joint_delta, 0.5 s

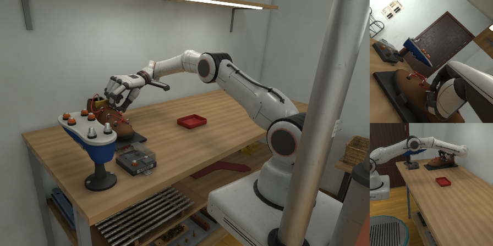R joints -1 62 44 23 128 -171, 701 257 93, -7 61 -79, -44 69 57, 0, tips 25 53 155, 25 83 157, 9 62 105, -14 57 94, -31 55 84. Torso joints 390. Base. Camera -253 597 445, 75 -55 -37, -58 -82 4

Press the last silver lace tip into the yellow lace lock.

R499500500500497501500t500502498i500495498m500500492r500500492l501502494 B500500500
